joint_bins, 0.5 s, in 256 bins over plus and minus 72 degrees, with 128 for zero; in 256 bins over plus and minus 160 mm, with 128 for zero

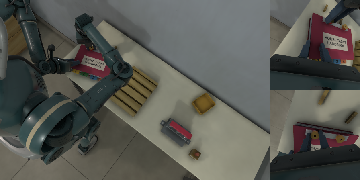R joints 70 8 -84 81 -110 90 32, 452 30 856, 1 0 -100, 65 -76 0, 24. L joints 79 15 -127 133 -164 98 150, 335 52 847, 72 -7 -69, 18 -94 28, 30. Torso joints 397. Base. Camera 98 -436 1755, 31 14 -94, 57 -82 6

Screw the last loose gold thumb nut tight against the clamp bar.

120 127 138 129 119 135 228 42 128 128 128 128 128 128 128 70 128 128 128 128
